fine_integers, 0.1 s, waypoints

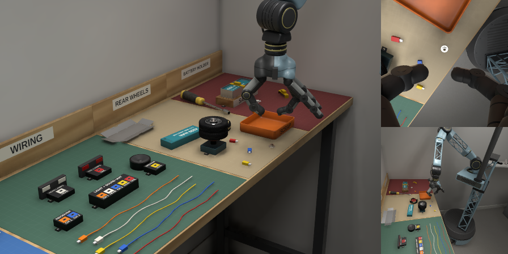R 285 480 103, 0 0 -100, -24 -97 0, 33, tips 0 -36 160, 30 125 157, 0 20 160, -30 125 157. Base. Camera -1208 876 712, 92 -10 -39, -11 -99 -2
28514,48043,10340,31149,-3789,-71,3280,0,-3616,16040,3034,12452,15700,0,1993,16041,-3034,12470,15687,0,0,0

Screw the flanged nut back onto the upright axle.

28535,48085,5690,31138,-3872,-61,1982,0,-2762,15795,3034,12460,15694,0,1493,16041,-3034,12465,15692,34,2,-1
